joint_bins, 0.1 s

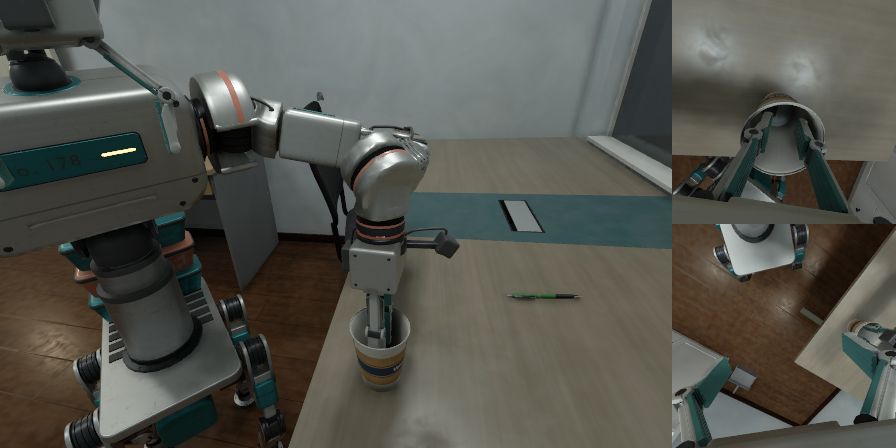R joints 145 3 -88 87 -88 117 -133, 415 55 392, 0 0 -100, 0 100 0, 144. L joints 75 57 -57 113 120 -121 132, 551 322 82, 7 -8 -99, 64 -76 10, 33. Torso joints 179. Camera 850 99 485, -77 43 -46, 52 85 -8

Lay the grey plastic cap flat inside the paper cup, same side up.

128 128 128 128 128 128 128 255 137 123 120 123 138 115 129 25 128
